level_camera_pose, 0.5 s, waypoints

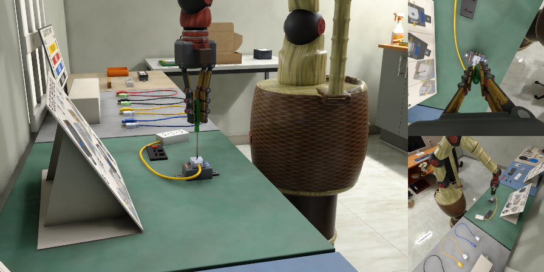R -21 258 1053, 0 100 -1, 85 1 53, 15. Base. Camera 419, 0 29 96, 100 1 0
R495565513500600499585501553015 B500500500

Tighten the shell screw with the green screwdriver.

R495565513499600500583500444007
